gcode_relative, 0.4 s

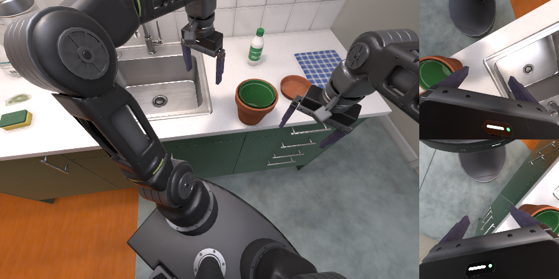R 397 -10 1110, 3 3 -100, -7 100 2, 110. L 408 358 1118, 0 -1 -100, -9 100 -1, 108. Camera 23 41 1562, 38 29 -88, 60 -80 0

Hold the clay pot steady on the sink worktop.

T1 G91 G1 X18.2 Y22.2 Z-34.7 A4.0 B-7.7 C13.6 S110.0
T2 G91 G1 X8.8 Y-37.2 Z-4.2 A-1.2 B-0.5 C15.3 S50.3
